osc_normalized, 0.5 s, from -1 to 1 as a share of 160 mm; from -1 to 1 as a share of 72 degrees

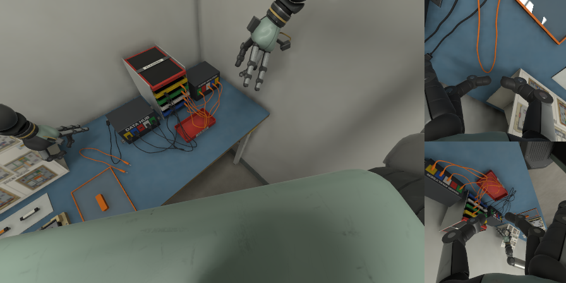R 559 -195 329, 1 47 -88, -100 2 -1, 34, tips 0 -26 145, 23 102 129, 0 25 146, -23 103 129. L 495 520 94, 5 -2 -100, -88 47 -5, 14, tips 0 18 129, 23 -103 129, 0 -14 131, -23 -103 129. Base. Camera 119 -11 660, 47 -9 -88, -19 -98 0

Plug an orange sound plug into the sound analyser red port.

[0.001, -0.002, -0.001, 0.000, 0.000, 0.000, 0.46, 0.000, 0.000, 0.000, 0.000, 0.000, 0.000, 0.000, 0.000, 0.000, 0.000, 0.000, 0.000, 0.015, 0.010, -0.377, -0.004, 0.003, -0.001, 0.80, 0.000, -0.017, 0.006, 0.000, -0.006, -0.006, 0.000, -0.015, 0.006, 0.000, -0.012, -0.006, 0.000, 0.000, 0.000]
